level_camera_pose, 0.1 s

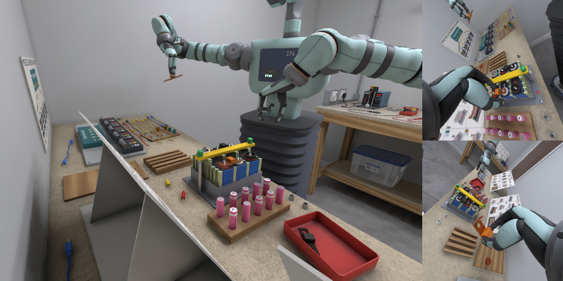R -147 39 840, 0 100 0, 33 0 -94, 10, tips 13 23 104, 13 53 105, 5 37 53. L 167 139 577, 1 100 0, 90 0 -43, 17, tips 13 -19 105, 13 -60 106, 6 -36 62. Base. Camera 378, 1 34 94, 100 -2 0
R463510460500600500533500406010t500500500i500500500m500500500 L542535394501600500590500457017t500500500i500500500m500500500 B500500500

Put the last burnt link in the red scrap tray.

R463510460500600500533500406000t501515495i502486495 L532540403501600500582500443017t500499500
